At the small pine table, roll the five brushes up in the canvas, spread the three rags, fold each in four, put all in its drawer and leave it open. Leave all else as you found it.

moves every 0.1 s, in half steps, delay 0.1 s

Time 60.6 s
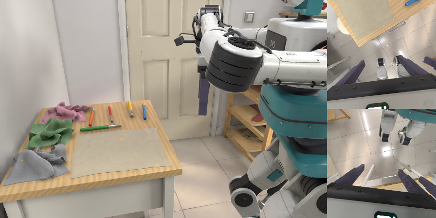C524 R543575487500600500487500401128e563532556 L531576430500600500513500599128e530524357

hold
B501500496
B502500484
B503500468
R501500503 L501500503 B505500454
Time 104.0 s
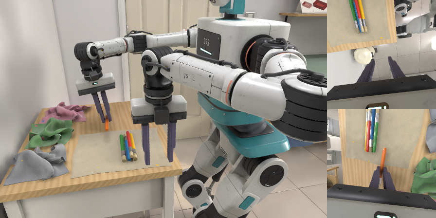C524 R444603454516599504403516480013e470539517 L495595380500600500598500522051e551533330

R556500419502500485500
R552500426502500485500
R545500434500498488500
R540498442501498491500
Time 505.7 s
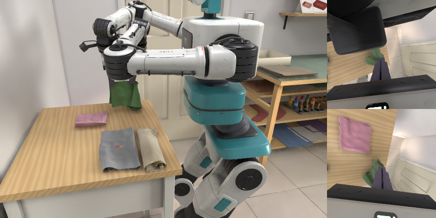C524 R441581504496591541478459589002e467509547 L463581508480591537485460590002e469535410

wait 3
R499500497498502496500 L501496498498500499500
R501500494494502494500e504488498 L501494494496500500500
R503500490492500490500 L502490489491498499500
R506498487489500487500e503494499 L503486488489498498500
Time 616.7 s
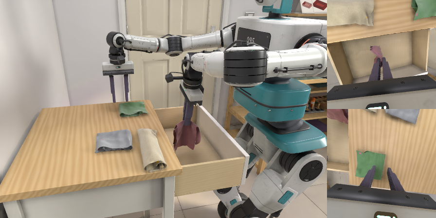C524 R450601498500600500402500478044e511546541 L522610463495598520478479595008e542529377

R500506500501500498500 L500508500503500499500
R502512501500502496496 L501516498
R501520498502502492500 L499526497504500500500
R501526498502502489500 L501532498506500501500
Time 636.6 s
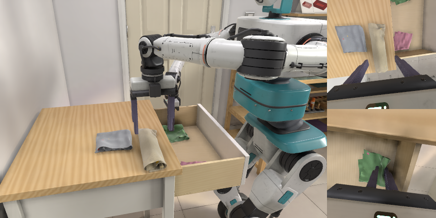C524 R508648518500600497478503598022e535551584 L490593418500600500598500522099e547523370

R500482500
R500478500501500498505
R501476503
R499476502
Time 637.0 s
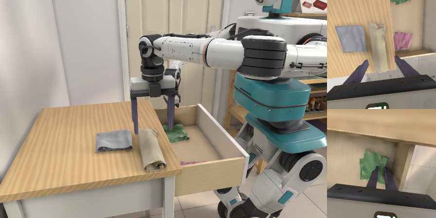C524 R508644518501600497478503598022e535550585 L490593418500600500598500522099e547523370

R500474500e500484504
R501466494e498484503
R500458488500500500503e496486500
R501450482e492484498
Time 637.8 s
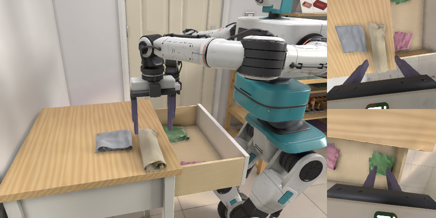C524 R509624512500600497478503598034e533544585 L490593418500600500598500522099e547523370

R501474487
R501488494
R499496497498500499504
hold
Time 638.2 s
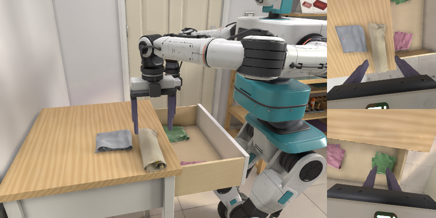C524 R509619510501600497478503598034e531542583 L490593418500600500598500522099e547523370

R500502500500500500500
hold
R500500500500500500497
hold
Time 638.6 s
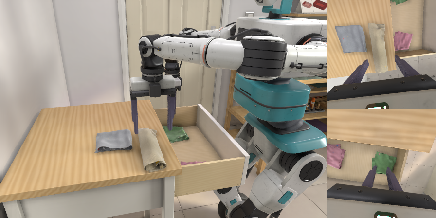C524 R509620510501600497478503598038e531542583 L490593418500600500598500522099e547523370

hold
R497484493
R494464487499500502503
R491444480
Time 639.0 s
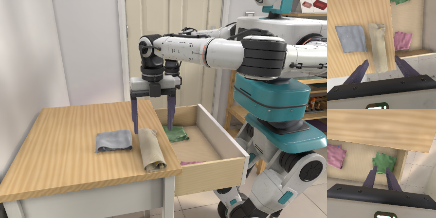C524 R508617509500600496478504598035e531542583 L490593418500600500598500522099e547523370

R488432474501500503505
R482434468500500504500
R480446464
R476462462501500503500e471482466
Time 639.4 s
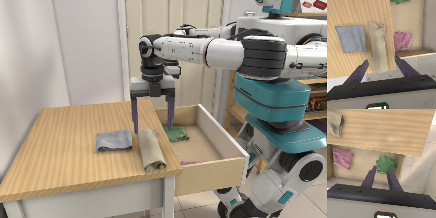C524 R505603503498600496478504597040e527538579 L490593418500600500598500522099e547523370

R469474458500500504503e470482461
R460482455500498504500
R451484449498498503500
R445486444498498503500
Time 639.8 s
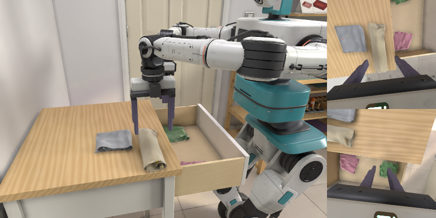C524 R497598493495600496477503597043e520534570 L490593418500600500598500522099e547523370

R442488441497496505500
R439488439499496506500
R434488439499496506505
R436492440497496505500
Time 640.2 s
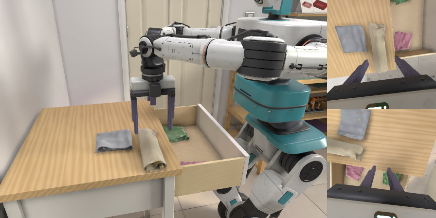C524 R484595480493600495475503597043e514533557 L490593418500600500598500522099e547523370

R437494441497496505500
R442496446499496506500
R445498448499496506497
R448504450497496505500
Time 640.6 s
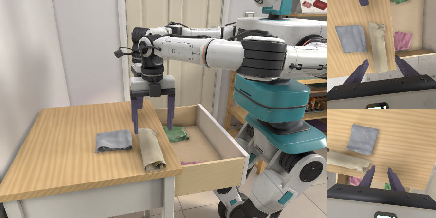C524 R473593469491599493472504596048e510533541 L490593418500600500598500522099e547523370

R448512450498496503500
R448520450498494503500
R448526450498494503500
R453528455498494503500
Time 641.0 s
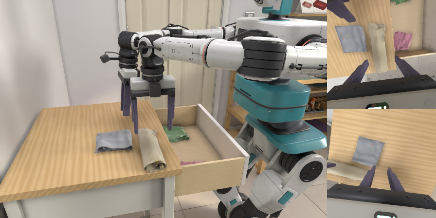C524 R460596456489599491468505595045e509533526 L490593418500600500598500522099e547523370

R458528461498494503500
R468522471
R478516482501498503500
R489508491
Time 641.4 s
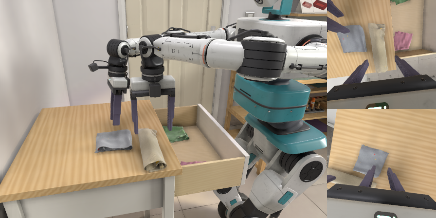C524 R452601448489599490465505593045e511536511 L490593418500600500598500522099e547523370

hold
R497500501499500502500
hold
hold
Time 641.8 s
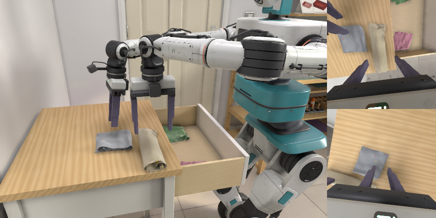C524 R451602448488599490464505593045e512536508 L490593418500600500598500522099e547523370

R501502498500504500500
R503506499499510497500
R504510498500516496500
R505514496501522494500
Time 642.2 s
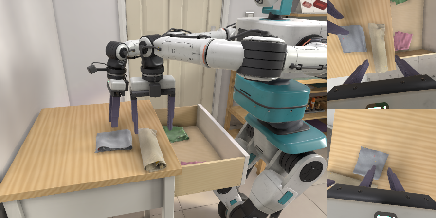C524 R451603448489599491468505594045e512536508 L490593418500600500598500522099e547523370

R505516496500524493500
R505518496499522495500
R504520498500518496500
R504520498501512498500
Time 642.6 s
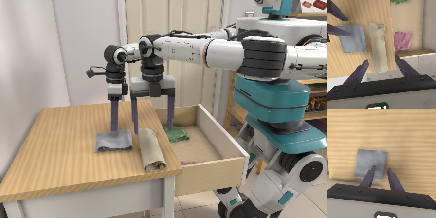C524 R453607447492599492486507599045e513537503 L490593418500600500598500522099e547523370

R501518498501506498500
R499518502
R500518500
R500516500
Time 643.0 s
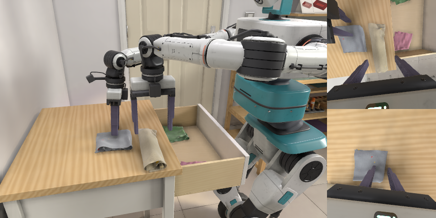C524 R453611446493600493490506599045e515539500 L490593418500600500598500522099e547523370

R500512500
R498510499
hold
R500502500
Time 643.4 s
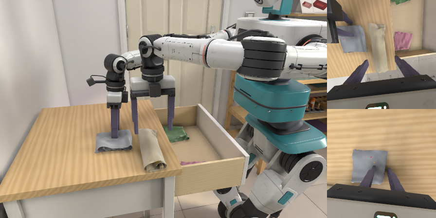C524 R453613446493600493490506599045e515541499 L490593418500600500598500522099e547523370

hold
R500502500
hold
R500500500500500500496
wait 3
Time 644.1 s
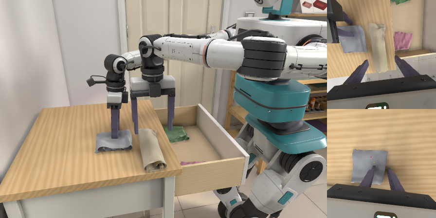C524 R453614446493600493490506599045e515541499 L490593418500600500598500522099e547523370

hold
hold
R500502500500500500496
hold
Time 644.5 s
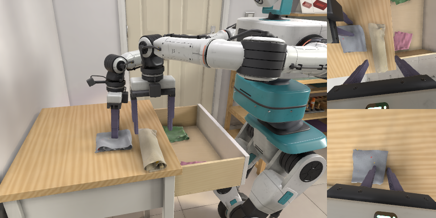C524 R453614446493600493490506599041e515541499 L490593418500600500598500522099e547523370

hold
hold
R500500500500500500496
hold
R500502500500500500496
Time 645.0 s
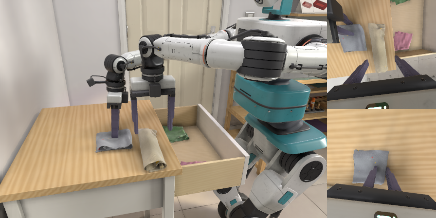C524 R453614446493600493490506599033e515541499 L490593418500600500598500522099e547523370

hold
hold
hold
R500500500502500501496
R499500497
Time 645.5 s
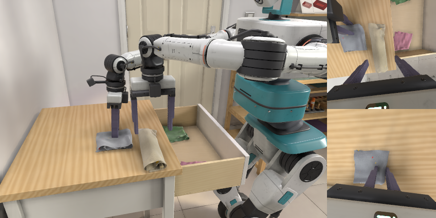C524 R453614446493599493490507599029e515541499 L490593418500600500598500522099e547523370

hold
hold
hold
hold
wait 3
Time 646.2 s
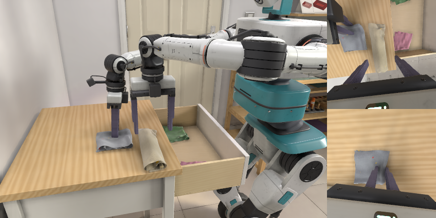C524 R453613446493600493490506599025e515541498 L490593418500600500598500522099e547523370

hold
hold
R500502500
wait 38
R500502500500500500496
R501502498
hold
R501502498500500500497
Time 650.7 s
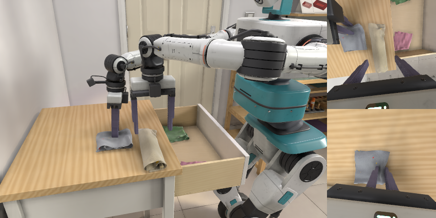C524 R453613446493600493490506599022e515541498 L490593418500600500598500522099e547523370

hold
hold
R500502500500500500496
hold
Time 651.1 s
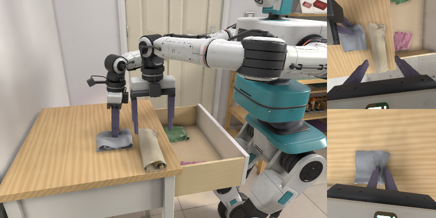C524 R453613445493599493490506599016e515541498 L490593418500600500598500522099e547523370

R498502499500500500497
hold
hold
hold
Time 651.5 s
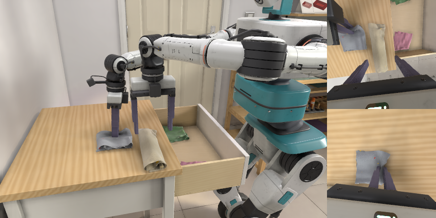C524 R453613445493599493490506599014e516541498 L490593418500600500598500522099e547523370

R500502500500500500496
hold
hold
hold
R498502499500500500497
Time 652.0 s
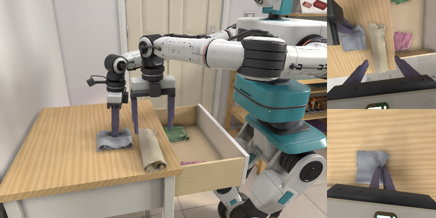C524 R453613445493599493490506599012e516541498 L490593418500600500598500522099e547523370

R499502497
hold
hold
R499502497500500500497
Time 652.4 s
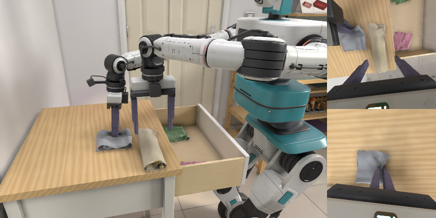C524 R453613445493599493490506599010e516541497 L490593418500600500598500522099e547523370

hold
R500504496
hold
hold
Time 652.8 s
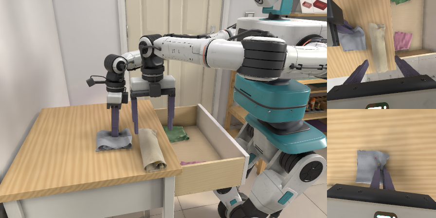C524 R453613445493599493490506599009e516541496 L490593418500600500598500522099e547523370

hold
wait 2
R501496498
R501490498499500502500
R501480498
